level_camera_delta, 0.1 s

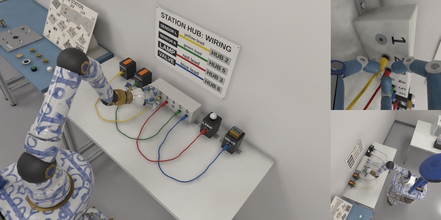R 8 913 924, 80 41 44, 56 -77 -31, 21, tips 0 -19 133, 16 9 132, -15 10 133. Base. Camera 970, 4 73 68, 100 -6 0

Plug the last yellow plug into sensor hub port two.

R490479484501501502509t500496500i503501500m495502500 B500500500
